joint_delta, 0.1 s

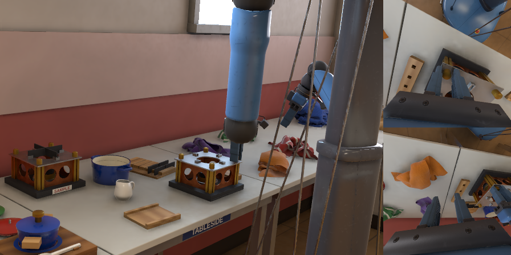R joints 12 -9 129 21 -104 -46, 417 -211 228, 32 28 -91, -67 74 0, 34. L joints -33 0 104 0 -104 70, 376 24 121, 0 0 -100, -60 80 0, 25. Torso joints 781. Base. Camera -1047 978 613, 86 -46 -23, -46 -89 7

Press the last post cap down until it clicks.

L500501504500496500500 B500500500
